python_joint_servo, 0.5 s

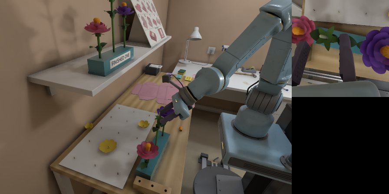R joints -65 17 -25 127 73 -15 138, 462 295 215, 69 20 -70, 27 -96 0, 46. Torso joints 481. Base. Camera 390 753 535, 25 -83 -50, -95 -32 6
arm.servo_j([-1.139, 0.300, -0.443, 2.223, 1.280, -0.260, 2.404])
arm.gripper.move(0.046)
torso.move(0.481)
base.move(0.000, 0.000, 0.000)

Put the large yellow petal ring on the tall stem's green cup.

arm.servo_j([-1.249, 0.181, -0.527, 2.267, 1.635, -0.281, 2.066])
